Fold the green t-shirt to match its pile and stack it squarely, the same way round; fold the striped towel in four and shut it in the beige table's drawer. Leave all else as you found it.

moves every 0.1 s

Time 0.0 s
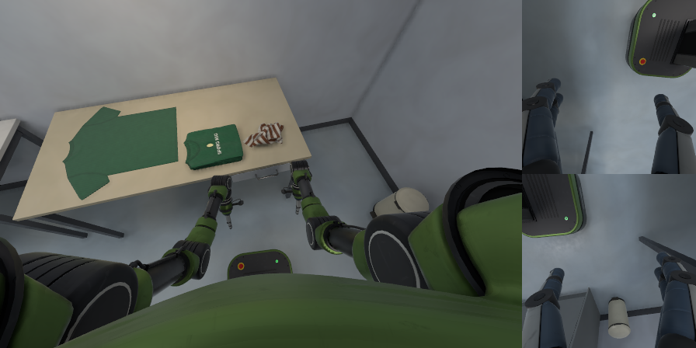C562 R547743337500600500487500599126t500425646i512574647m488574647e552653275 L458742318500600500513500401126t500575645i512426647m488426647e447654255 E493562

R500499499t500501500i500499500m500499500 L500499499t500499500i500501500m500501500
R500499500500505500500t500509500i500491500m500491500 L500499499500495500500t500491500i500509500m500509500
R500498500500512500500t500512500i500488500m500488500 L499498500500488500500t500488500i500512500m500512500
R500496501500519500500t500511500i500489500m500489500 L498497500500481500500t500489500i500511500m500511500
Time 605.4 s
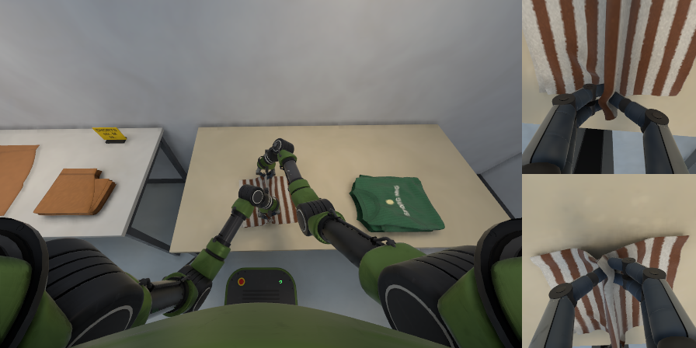C558 R507711378500600500600500505000t500492642i512507644m488506644e544640296 L509711323500600500600500504000t500507642i512494644m488493644e449658247 E500557

R500498499 L500498499
R500493500e499491503 L500493499e501493501
R500486500e499484503 L500486499e501486501
R500477500e500476503 L500477499e501478501
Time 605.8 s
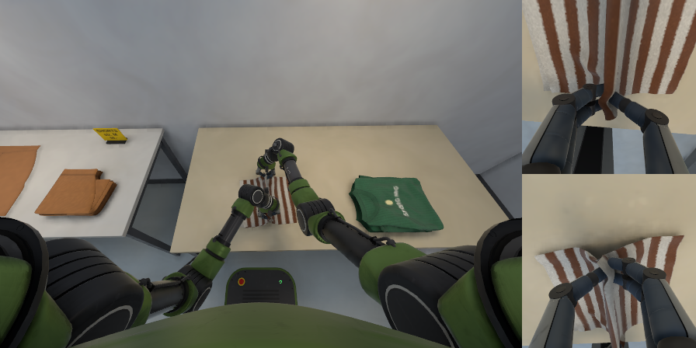C558 R507711378500600500600500505000t500492642i512507644m488506644e543641296 L509711323500600500600500504000t500507642i512494644m488493644e449659247 E500557

R500470499e500473501 L500471499e501474501
R500466499e500472501 L500467498e501472501
R500468499e500471501 L500469499e501472501
R500469499e500471502 L501470499e501472501
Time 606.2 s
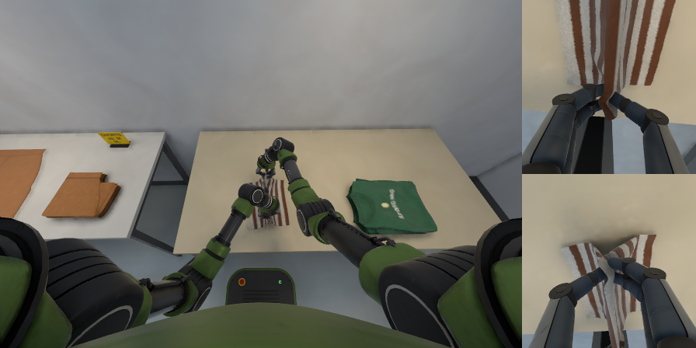C558 R507710378500600500600500505000t500492642i512507644m488506644e544641295 L509709323500600500600500504000t500507642i512494644m488493644e449659247 E500557

R500471499e500471502 L501471499e501472501
R500470499e500471502 L500471499e501472501
R500472499e500471502 L500472499e500472501
R500471499e500471503 L500472498e500472501
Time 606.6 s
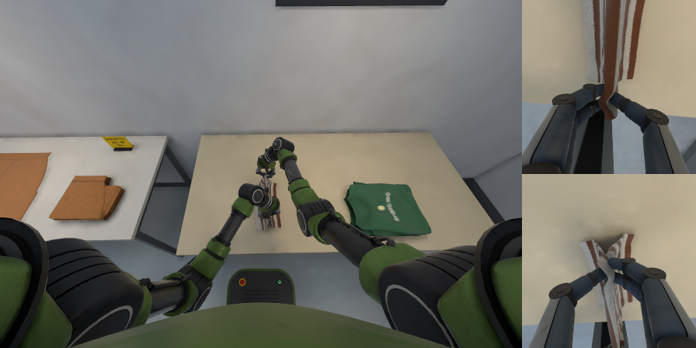C558 R507709378500600500600500505000t500492642i512507644m488506644e544642295 L509709323500600500600500504000t500507642i512494644m488493644e449659247 E500557

R500472499e499470503 L500472498e501472501
R500473499e499470503 L500473498e501472501
R500476499e499470504 L500477499e501472501
R500483499e499475504 L500484499e501477501
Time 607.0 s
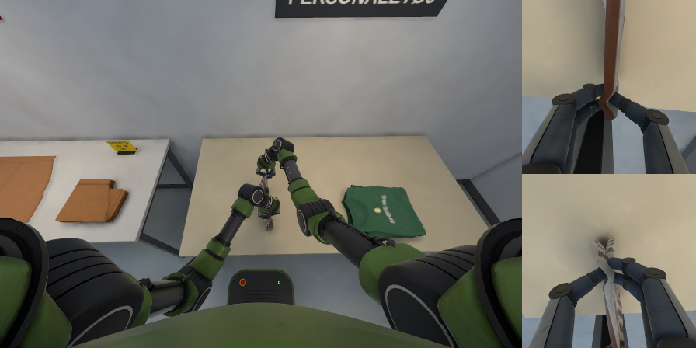C558 R507710378500600500600500505000t500492642i512507644m488506644e544641295 L509710323500600500600500504000t500507642i512494644m488493644e449659247 E500557

L500491499
hold
hold
hold
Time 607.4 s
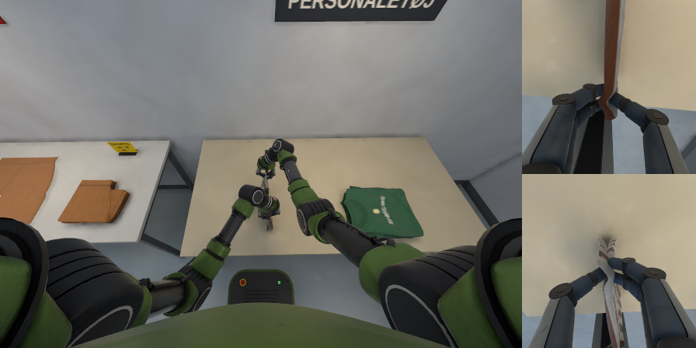C558 R507711378500600500600500505000t500492642i512507644m488506644e544640296 L509711323500600500600500504000t500507642i512494644m488493644e449658247 E500557

hold
hold
hold
hold
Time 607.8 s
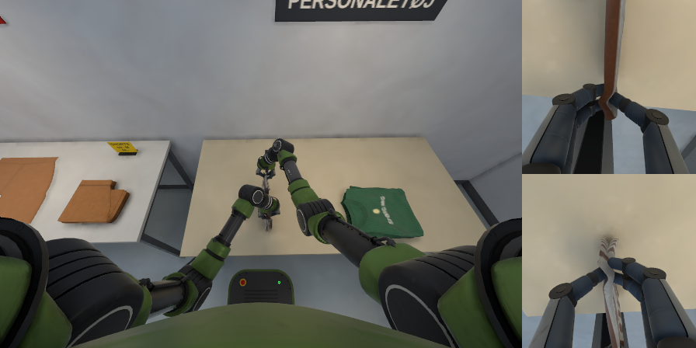C558 R507711378500600500600500505000t500492642i512507644m488506644e544640295 L509711323500600500600500504000t500507642i512494644m488493644e449658247 E500557

hold
hold
hold
hold
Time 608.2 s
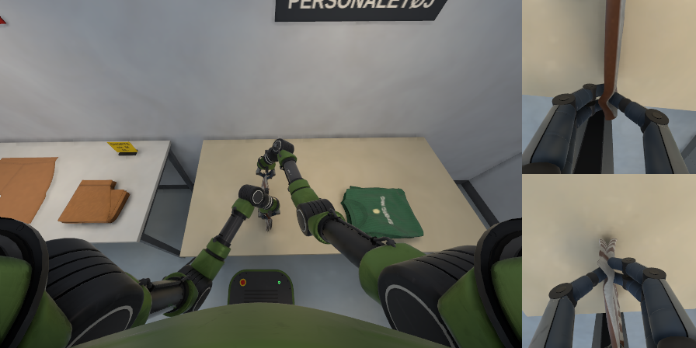C558 R507711378500600500600500505000t500492642i512507644m488506644e544640295 L509711323500600500600500504000t500507642i512494644m488493644e449658247 E500557

hold
hold
hold
hold
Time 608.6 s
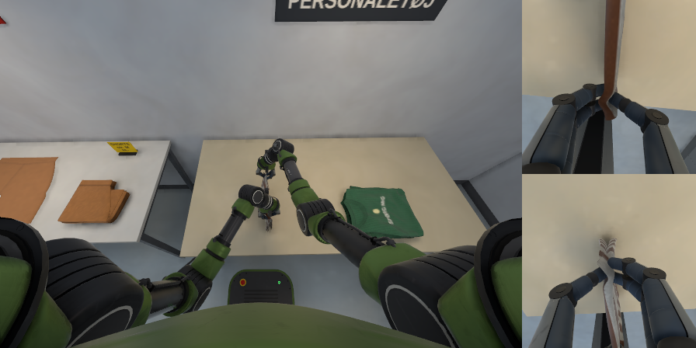C558 R507711378500600500600500505000t500492642i512507644m488506644e544640295 L509711323500600500600500504000t500507642i512494644m488493644e449658247 E500557

hold
hold
hold
hold
hold
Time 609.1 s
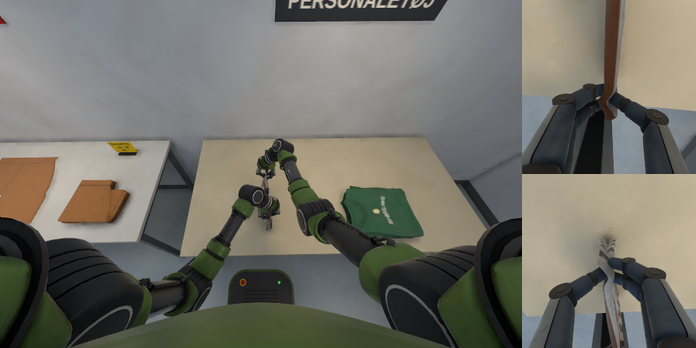C558 R507711378500600500600500505000t500492642i512507644m488506644e544640295 L509711323500600500600500504000t500507642i512494644m488493644e449658247 E500557

R502497500500502501500 L498497499500502501500
R504494500500505502500 L495496500500504502500
R506493501500507503500 L493494502500507503500
R507493501500508503500 L492494502500508504500
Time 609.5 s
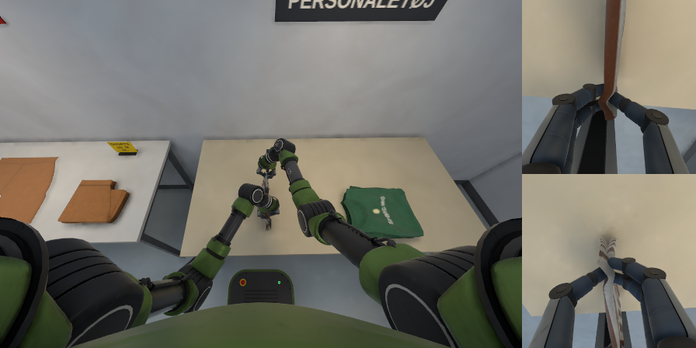C558 R508710378498600500600502501000t500492642i512507644m488506644e545641295 L508710323499600500600501501000t500507642i512494644m488493644e449658248 E500557

R508493501500509504500 L491493503500509504500
R509493500500510504500 L490493503500509505500
R509493500501510505500 L490493504501510505500
R510493500501511505500 L489493504501511505500
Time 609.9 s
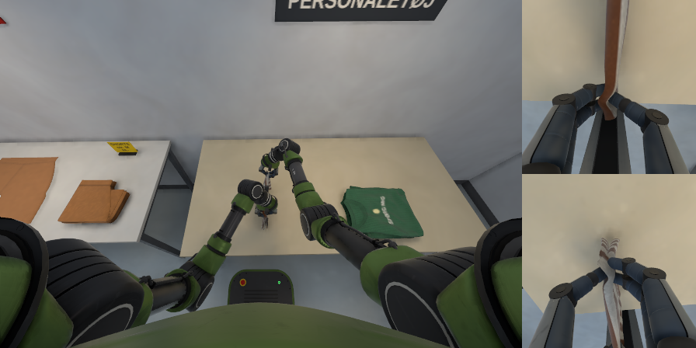C558 R510708379494600500599506490000t500493642i512507644m488506644e547643292 L505708325493600500599507490000t500507642i512494644m488493644e450657250 E500557

R510495500501511505500 L489495504501512506500
R511497500501512505500 L488497504501512506500
R510498500501513506500 L488498505501513506500
R511500499502513506500 L487499506501513506500
